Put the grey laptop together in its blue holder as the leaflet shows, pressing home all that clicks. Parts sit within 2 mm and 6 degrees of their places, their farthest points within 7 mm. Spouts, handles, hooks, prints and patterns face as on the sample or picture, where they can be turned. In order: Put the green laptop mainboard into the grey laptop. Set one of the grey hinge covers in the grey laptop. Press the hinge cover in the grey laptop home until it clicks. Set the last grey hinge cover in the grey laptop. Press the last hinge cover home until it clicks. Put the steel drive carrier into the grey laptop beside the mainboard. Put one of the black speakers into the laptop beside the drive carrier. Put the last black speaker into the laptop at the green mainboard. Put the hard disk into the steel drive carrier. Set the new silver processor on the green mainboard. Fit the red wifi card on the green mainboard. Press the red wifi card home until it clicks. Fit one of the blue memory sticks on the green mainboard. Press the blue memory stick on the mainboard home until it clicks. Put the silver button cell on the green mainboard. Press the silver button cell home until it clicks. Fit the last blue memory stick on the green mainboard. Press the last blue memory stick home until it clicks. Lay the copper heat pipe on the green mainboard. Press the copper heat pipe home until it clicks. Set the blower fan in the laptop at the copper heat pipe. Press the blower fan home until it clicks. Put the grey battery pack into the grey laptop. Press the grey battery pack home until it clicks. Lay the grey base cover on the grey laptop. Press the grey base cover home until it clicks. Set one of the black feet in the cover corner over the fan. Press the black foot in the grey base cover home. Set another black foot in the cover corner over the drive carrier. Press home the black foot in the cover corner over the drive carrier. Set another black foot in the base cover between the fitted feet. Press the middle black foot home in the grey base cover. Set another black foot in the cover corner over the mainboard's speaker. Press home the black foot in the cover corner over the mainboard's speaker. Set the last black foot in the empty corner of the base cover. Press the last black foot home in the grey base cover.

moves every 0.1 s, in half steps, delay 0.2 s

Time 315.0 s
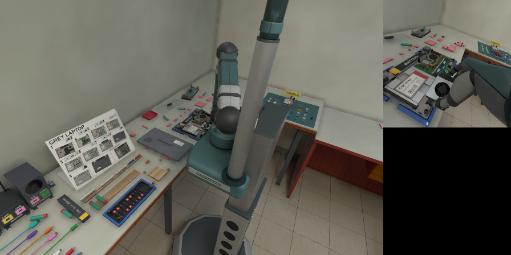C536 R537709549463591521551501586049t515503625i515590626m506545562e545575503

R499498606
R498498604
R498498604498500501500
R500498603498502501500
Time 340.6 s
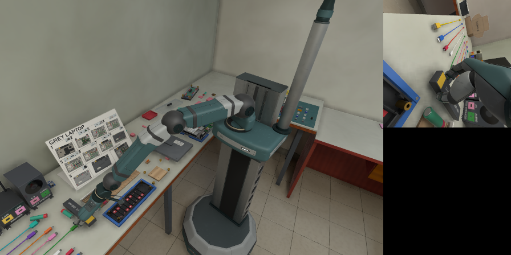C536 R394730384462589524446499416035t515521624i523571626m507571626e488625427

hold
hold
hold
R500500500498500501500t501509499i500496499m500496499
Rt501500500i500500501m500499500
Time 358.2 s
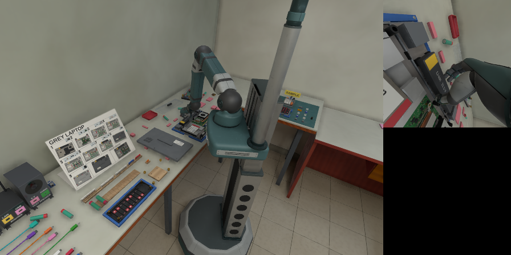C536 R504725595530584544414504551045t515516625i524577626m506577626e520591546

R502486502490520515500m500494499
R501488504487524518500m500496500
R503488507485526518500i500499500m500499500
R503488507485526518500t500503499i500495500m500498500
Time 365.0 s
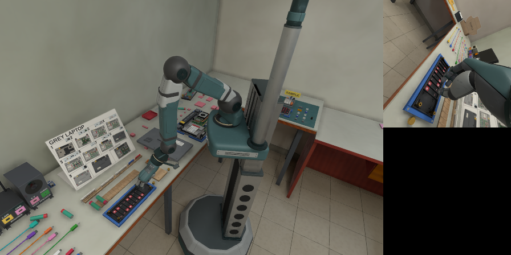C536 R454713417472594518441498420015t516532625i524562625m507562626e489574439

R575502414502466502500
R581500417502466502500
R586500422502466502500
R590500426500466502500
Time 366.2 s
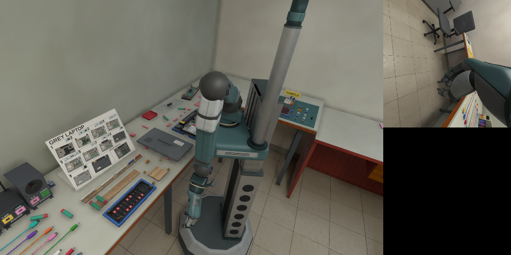C536 R507713373459591496510500401015t516532625i524562625m507562626e522575409

R531500492
hold
hold
hold
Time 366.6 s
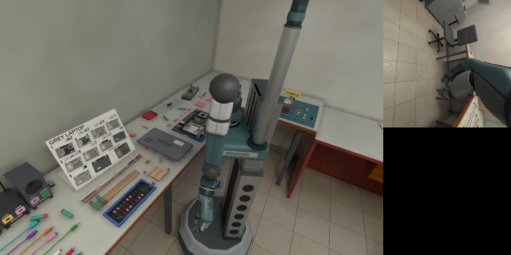C536 R517713369459591491521500402015t516532625i524562625m507562626e530575406

Rt500498500i500502501m500500499
Rt499489502i499513503m499493494
Rt499474502i497528503m499482476
Rt500466500i495536499m499483461
Rt500467496i495530495m501491463
Rt501478496i494517495m501500474
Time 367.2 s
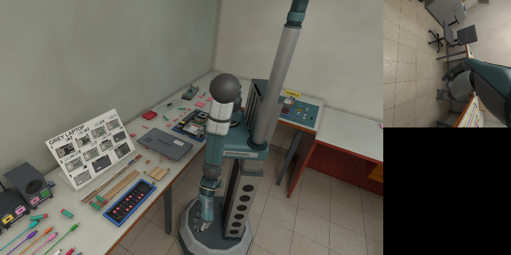C536 R517713369459591491521500402028t515521627i523575629m505553617e530575406

Rt500489497m501500487
Ri497505498m500500494
hold
B500500499
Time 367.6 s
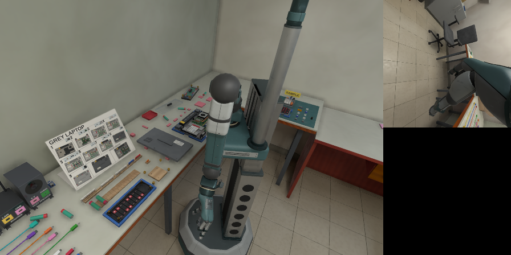C536 R517713369459591491521500402068t515489623i517601625m506544577e530575406

B499500496
B498500491
B498500485
B497500480
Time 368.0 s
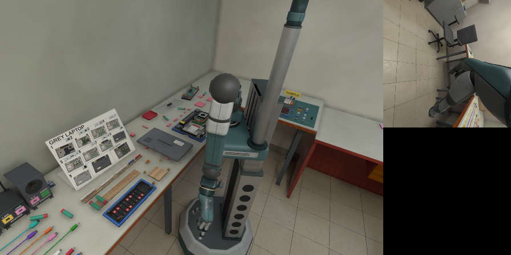C536 R516713370459591491520500402070t515488623i515603625m506544575e530575406

B496500475
R500500500 B494500469
B493500464
B493500459
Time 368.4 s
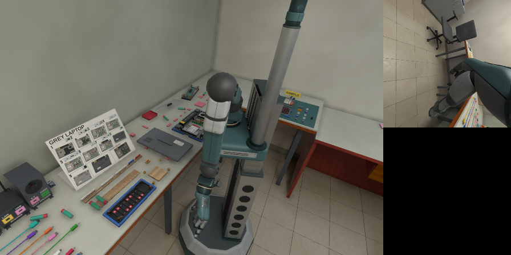C536 R512713372458591494515500401070t515488623i515603625m506544575e528575408

B492500454
R498500502 B491500449
B490501445
B490501441
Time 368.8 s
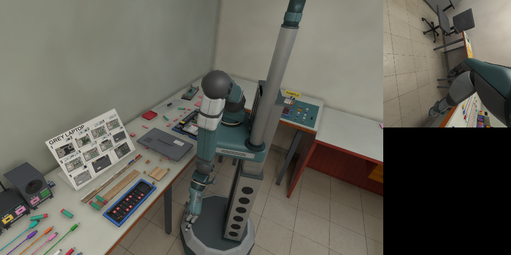C536 R504713379458591499503500400070t515488623i515603625m506544575e523575412

B489501437
B488501434
B488501430
B487501427
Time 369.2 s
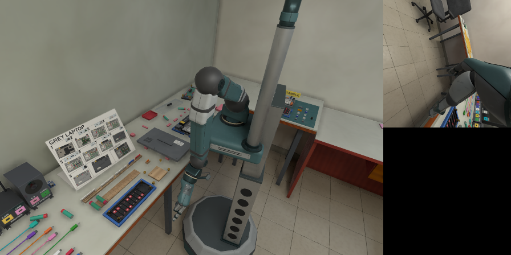C536 R493713391458591506486500401070t515488623i515603625m506544575e518575420

B487501424
B486501421
B486501419
B485501417
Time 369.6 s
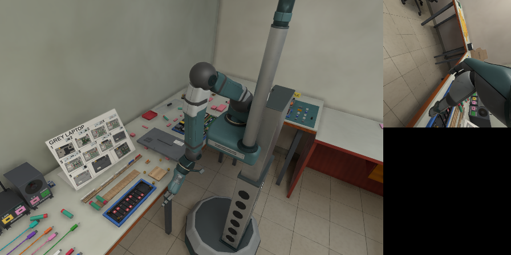C536 R482713408461591515465500406070t515488623i515603625m506544575e513575431

B485501415
B485501414
B485501412
B484502412
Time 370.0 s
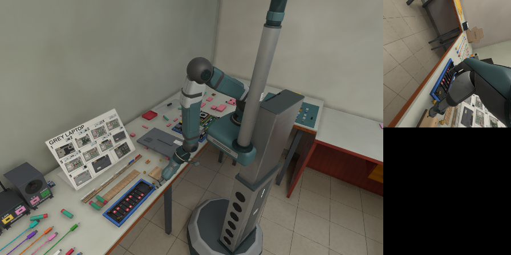C536 R475713429465591524443500418070t515488623i515603625m506544575e511575444

B484502412
B484502413
B485502414
R499500502 B485502413
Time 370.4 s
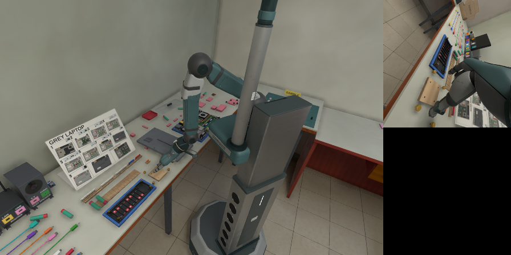C536 R474713453473591532424500435070t515488623i515603625m506544575e512575458

B485502415
B485502416
B486502418
B486502420
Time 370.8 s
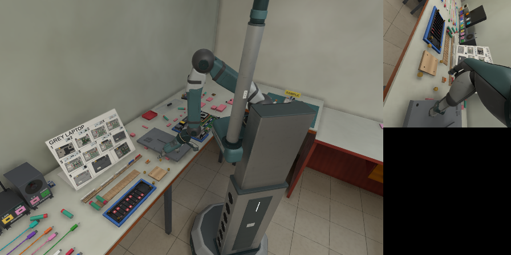C536 R478713476482591538410500457070t515488623i515603625m506544575e516575472

B486502423
B487502426
B488502429
B489502432
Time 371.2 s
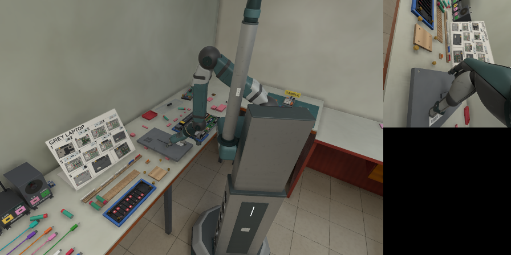C536 R488713496492591541402500480070t515488623i515603625m506544575e524575482

B489501436
B490501440
B490501442
B491501447
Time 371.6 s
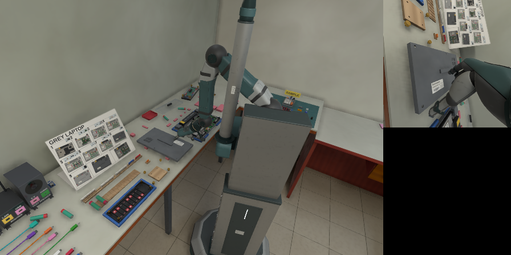C536 R499713511500591542400500500070t515488623i515603625m506544575e532575490

B492501452
B493501457
B493501461
R500500500 B494501466
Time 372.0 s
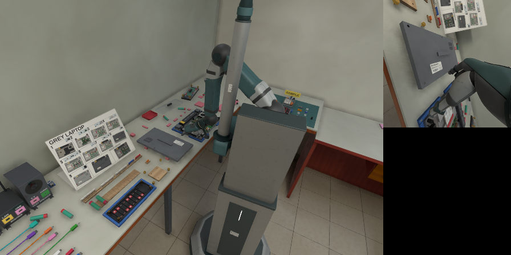C536 R510713520507591542401500516070t515488623i515603625m506544575e539575495

R499498498 B496501472
B497501477
R500500500 B497501481
B498501487
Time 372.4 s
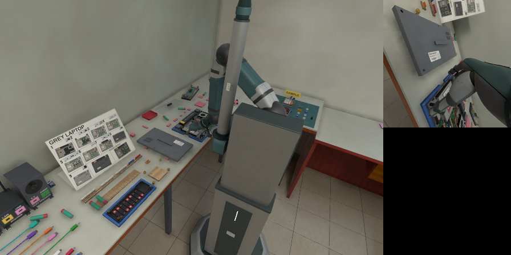C536 R518713525511591541403500526070t515488623i515603625m506544575e544575497

R499500498 B499501493
B501501499
B505501506
B511501514
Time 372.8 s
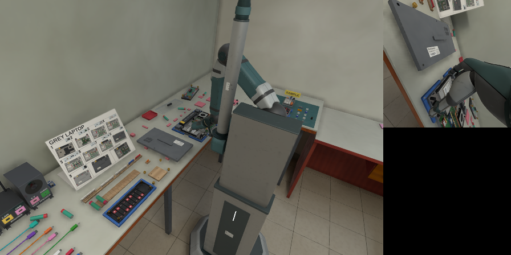C536 R521713527513591540405500530070t515488623i515603625m506544575e546575498

B517501520
B522501525
R500500500 B527502531
B532502537
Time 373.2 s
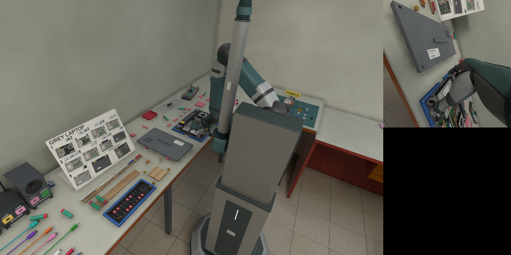C536 R518713527511591541403500525070t515488623i515603625m506544575e545575499

B537502542
R500500502500500500500 B540502547
R500500500 B545502555
R498500498 B548502561
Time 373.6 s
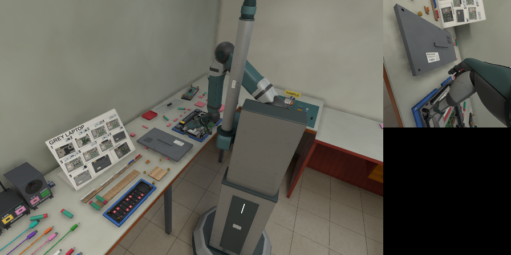C536 R513713529505591542401500512070t515488623i515603625m506544575e543575505

B551503567
B554503572
B557503575
B558504578
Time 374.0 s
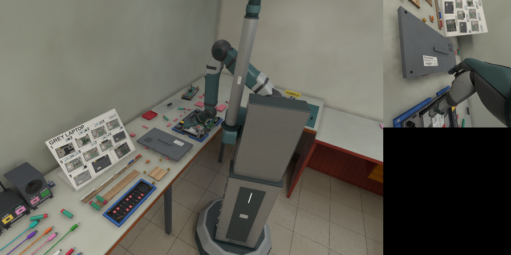C536 R504713531497591542400500492070t515488623i515603625m506544575e538575513

B558504581
B560504581
B560504582
B560504583
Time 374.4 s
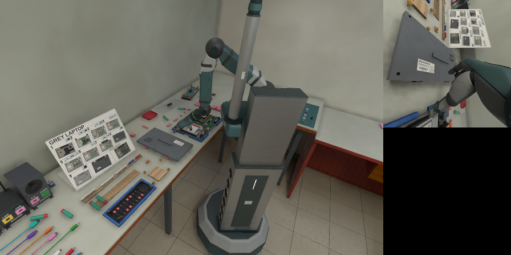C536 R494713531487591540405500469070t515488623i515603625m506544575e531575522

B558504581
B557504580
B555504578
B553504574
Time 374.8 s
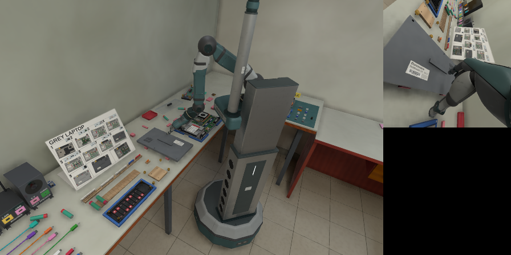C536 R483713529477591535416500446070t515488623i515603625m506544575e522575529

B550503569
B546503564
B543503559
B539502553
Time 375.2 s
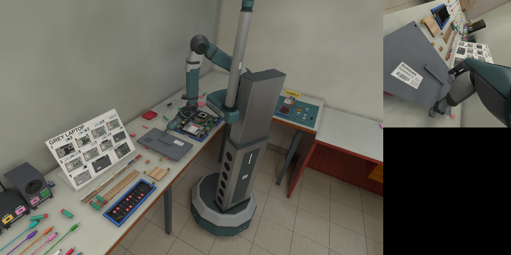C536 R474713524470591529430500429070t515488623i515603625m506544575e512575533

B534502546
B529502540
B524501532
R500500500 B519501523
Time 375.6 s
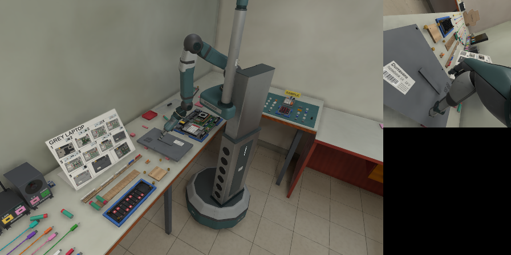C536 R469713519466591524443500418070t515488623i515603625m506544575e504575534

R500500503 B513501517
B508501511
hold
hold
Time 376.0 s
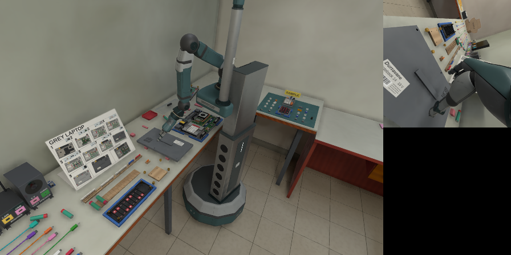C536 R466713517464591521450500414070t515488623i515603625m506544575e500575535

hold
hold
hold
hold
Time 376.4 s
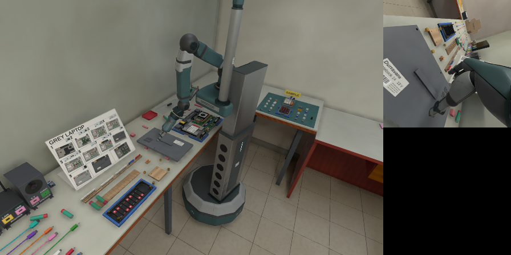C536 R466713517464591521450500413070t515488623i515603625m506544575e500575535

hold
hold
B500500500
hold
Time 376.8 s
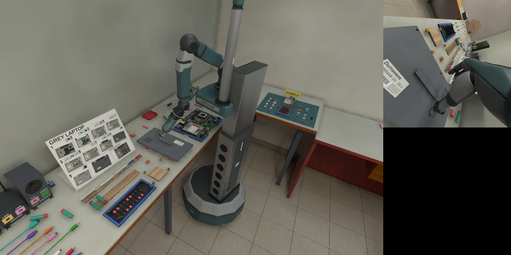C536 R466713517464591521450500413070t515488623i515603625m506544575e500575535

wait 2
Rt500506501i500496501
Rt500516501i500487501
Rt500516498
Rt500513494i500492498
Rt500512486i500493489
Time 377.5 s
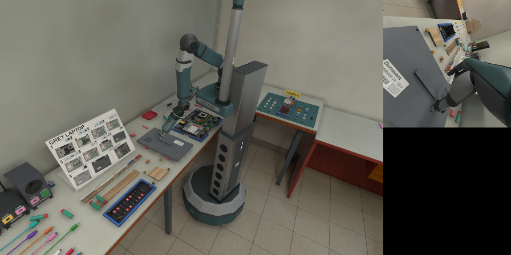C536 R466713517464591521450500413055t515498624i515594627m506544575e500575535

Rt501511485i501489482
Rt501512488i501490484
Rt501512494i501490491
Rt501508498i501490498
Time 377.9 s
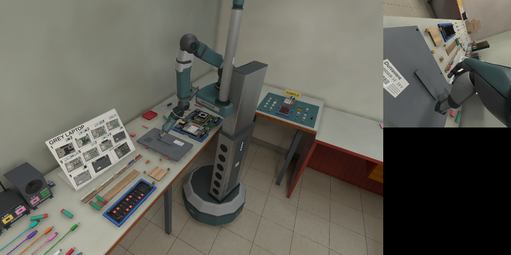C536 R466713517464591521450500413032t516515610i516580612m506544575e500575535

Ri500495500
Rt501500500i500495500
Rt500499500i500496500
hold
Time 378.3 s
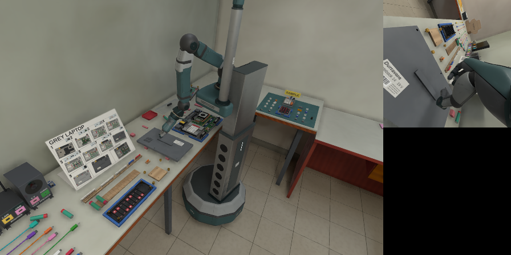C536 R466713517464591521450500413018t517524606i517570608m506544575e500575535

Rt500503500i500498500
Rt499501499i500498499m500500499
Rt500502500i500499500
Ri500499500
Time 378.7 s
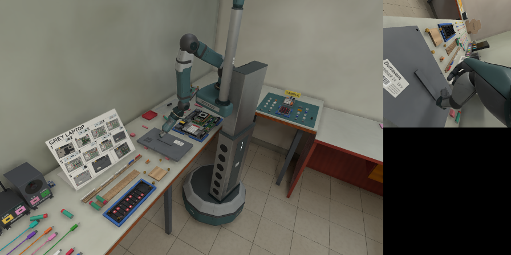C536 R466713517464591521450500413016t517524607i517567608m506544575e500575535

Rt500501500i500501500m500500501
Rt500502500m500500501
Rt500501500
hold
R500502500
R502520503499502498500
R506542506498504497500
R506550506498504497500
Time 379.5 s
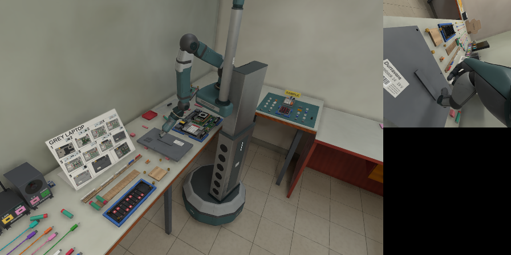C536 R466713517464591521450500413013t517527606i517567607m506543574e500575535

R503544505499504498500
R502536503499502498500
R501530502
R502528499
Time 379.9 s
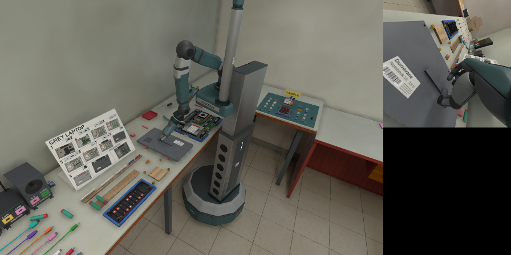C536 R467722518466592521448500415013t517527606i517567607m506543574e495584533

R502526499
R500516500
Ri500500501
R501508502t501501500
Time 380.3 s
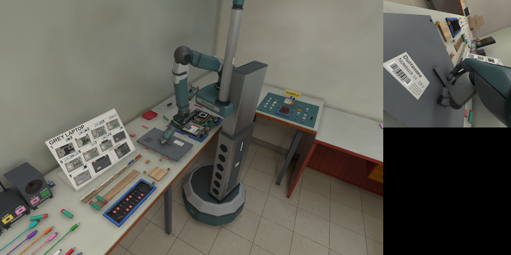C536 R467728518466592521447500415013t517527606i517567607m506543574e493590531

Rt501503499i500498500m500500498
Rt501506499i501495500m500500497
Rt501510497i501491497m500500497
Rt502515495i502486495m500500497
Rt502514495i502488495m500500497
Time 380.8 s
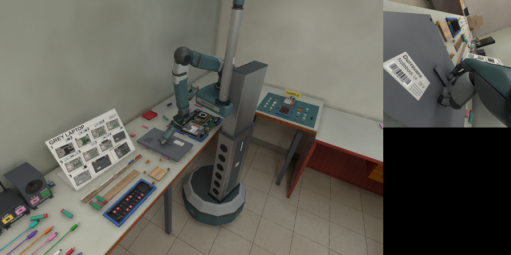C536 R467728518466592520447500415011t517529605i518566606m506543573e493590531

Rt503513495i502489496m500500497
Rt502514494i502488495m500500497
Ri502487495m500500497
Rt503514493i503486494m500500497
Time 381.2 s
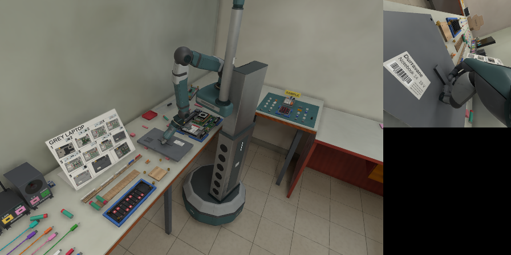C536 R467728518466592521447500415003t517534604i518562605m506543569e493590531

R499502503
R499494503m500500497
R501482502t501515492i500486493m500501498
R500468500t501516491i499485492
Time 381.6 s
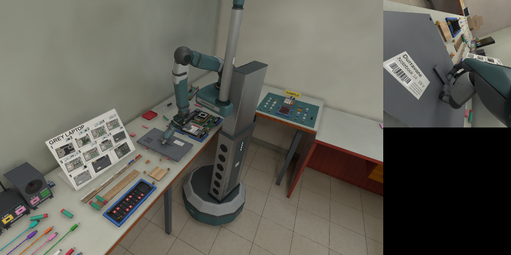C536 R467728518466592520447499415002t519535605i521561606m506543565e493590531

R501456502t500514493i496487493m500501499
R501450502t502510495i495491495m500501498
R500446500t503511494i502489493m500501499
R500446500t502513492i503487492
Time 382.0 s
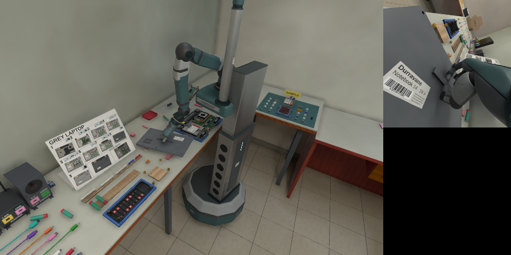C536 R467722518466592521447500415003t517535606i519561608m506544563e495584532

R500450500t502515491i502486491
R501456502t502517490i502484490
R498472501
hold
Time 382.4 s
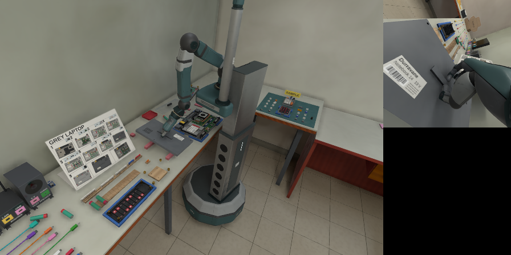C536 R467711518466592521447500415003t518535606i519561607m506545562e501573536

R500498500
hold
hold
B498500497
